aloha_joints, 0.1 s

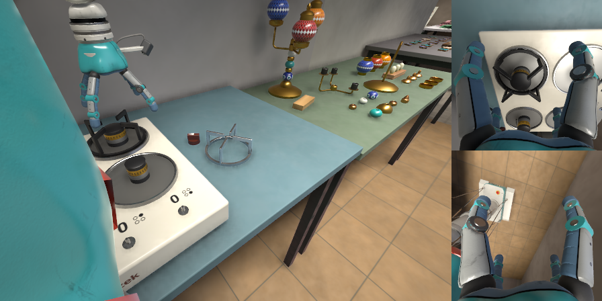R joints 91 103 -77 134 -70 86 -11, 303 -369 348, 1 1 -100, -49 -87 -1, 126, tips 0 -73 123, 72 0 123, 0 72 123, -72 0 123. L joints 7 124 -56 130 -87 34 -26, 193 525 154, 0 0 -100, 69 -72 0, 126, tips 0 79 119, 79 0 120, 0 -79 120, -79 0 119. Torso joints 533. Base. Head 52 38. Camera 129 67 340, 49 62 -61, 78 -62 0
[0.118, 2.165, -0.972, 2.266, -1.514, 0.587, -0.449, 1.00, 0.000, 0.079, 0.119, 0.079, 0.000, 0.120, 0.000, -0.079, 0.120, -0.079, 0.000, 0.119, 1.585, 1.802, -1.344, 2.335, -1.214, 1.501, -0.195, 1.00, 0.000, -0.073, 0.123, 0.072, 0.000, 0.123, 0.000, 0.072, 0.123, -0.072, 0.000, 0.123, 0.533, 0.000, 0.000, 0.000, 0.902, 0.659]

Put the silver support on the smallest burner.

[0.164, 2.028, -0.822, 2.234, -1.546, 0.797, -0.364, 1.00, 0.000, 0.080, 0.119, 0.080, 0.000, 0.119, 0.000, -0.081, 0.119, -0.081, 0.000, 0.119, 1.585, 1.803, -1.344, 2.335, -1.214, 1.501, -0.195, 1.00, 0.000, -0.073, 0.123, 0.072, 0.000, 0.123, 0.000, 0.072, 0.123, -0.072, 0.000, 0.123, 0.533, 0.000, 0.000, 0.000, 0.900, 0.658]
